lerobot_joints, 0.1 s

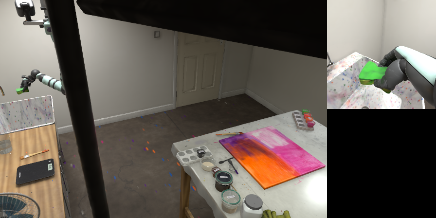R joints 26 2 112 -1 -63 43, 494 -195 1052, 47 23 -85, 54 -84 7, 32, tips 14 18 125, 22 64 126, 5 66 126, -11 40 61, -27 38 56. Torso joints 527. Base. Camera -649 1961 2085, -5 -86 -51, -100 6 0
{"j1.pos": 25.7, "j2.pos": 1.9, "j3.pos": 111.7, "j4.pos": -1.5, "j5.pos": -63.5, "j6.pos": 43.1, "grip.pos": 33, "thumb_x.pos": 14.2, "thumb_y.pos": 17.5, "thumb_z.pos": 124.8, "index_x.pos": 21.9, "index_y.pos": 63.8, "index_z.pos": 125.8, "middle_x.pos": 5.0, "middle_y.pos": 65.5, "middle_z.pos": 125.7, "ring_x.pos": -11.4, "ring_y.pos": 40.4, "ring_z.pos": 61.3, "little_x.pos": -27.2, "little_y.pos": 37.9, "little_z.pos": 55.9, "t1.pos": 527.5, "forward.pos": 0.0, "left.pos": 0.0, "turn_left.pos": 0.0}

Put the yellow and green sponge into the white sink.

{"j1.pos": 25.6, "j2.pos": 2.1, "j3.pos": 111.6, "j4.pos": -1.3, "j5.pos": -63.5, "j6.pos": 42.9, "grip.pos": 18, "thumb_x.pos": 15.2, "thumb_y.pos": 27.4, "thumb_z.pos": 123.8, "index_x.pos": 21.5, "index_y.pos": 58.8, "index_z.pos": 124.3, "middle_x.pos": 5.0, "middle_y.pos": 61.0, "middle_z.pos": 124.8, "ring_x.pos": -11.4, "ring_y.pos": 40.9, "ring_z.pos": 59.4, "little_x.pos": -27.2, "little_y.pos": 37.9, "little_z.pos": 54.7, "t1.pos": 527.5, "forward.pos": 30.6, "left.pos": -9.2, "turn_left.pos": -0.2}
